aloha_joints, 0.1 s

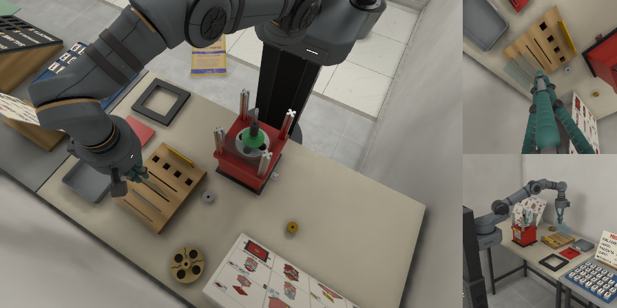R joints -11 28 59 46 -27 90 45, 693 -112 173, 0 0 -100, -100 -3 0, 7. Torso joints 855. Base. Camera 755 191 754, -35 -21 -91, -50 86 -1
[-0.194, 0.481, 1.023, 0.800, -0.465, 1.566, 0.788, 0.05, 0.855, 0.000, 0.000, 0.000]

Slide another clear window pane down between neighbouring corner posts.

[-0.157, 0.406, 0.927, 0.815, -0.506, 1.669, 0.629, 0.00, 0.855, 0.000, 0.000, 0.000]
